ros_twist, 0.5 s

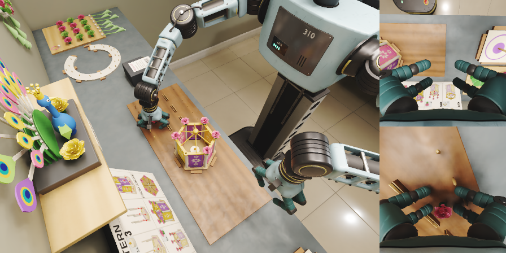R 561 -211 3, -1 0 -100, 86 -51 -1, 36, tips 19 -26 111, 19 26 110, -19 26 110, -19 -26 111. L 425 294 210, 1 0 -100, 0 100 0, 36, tips 19 26 110, 19 -26 111, -19 -26 110, -19 26 110. Base. Camera 709 322 789, -30 -47 -83, -85 53 0

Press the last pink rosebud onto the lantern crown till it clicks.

right_twist: {linear: {x: 0.000, y: 0.000, z: 0.000}, angular: {x: 0.00, y: 0.00, z: 0.00}}
right_gripper: {position: 0.026}
right_thumb: {thumb_x: 0.000, thumb_y: 0.013, thumb_z: -0.002}
right_index: {index_x: 0.000, index_y: -0.013, index_z: -0.004}
right_middle: {middle_x: 0.000, middle_y: -0.017, middle_z: -0.003}
right_ring: {ring_x: 0.000, ring_y: 0.010, ring_z: -0.003}
left_twist: {linear: {x: 0.000, y: 0.000, z: 0.000}, angular: {x: 0.00, y: 0.00, z: 0.00}}
left_gripper: {position: 0.036}
left_thumb: {thumb_x: 0.000, thumb_y: 0.000, thumb_z: 0.000}
left_index: {index_x: 0.000, index_y: 0.000, index_z: 0.000}
left_middle: {middle_x: 0.000, middle_y: 0.000, middle_z: 0.000}
left_ring: {ring_x: 0.000, ring_y: 0.000, ring_z: 0.000}
cmd_vel: {linear: {x: 0.000, y: 0.000}, angular: {z: 0.000}}
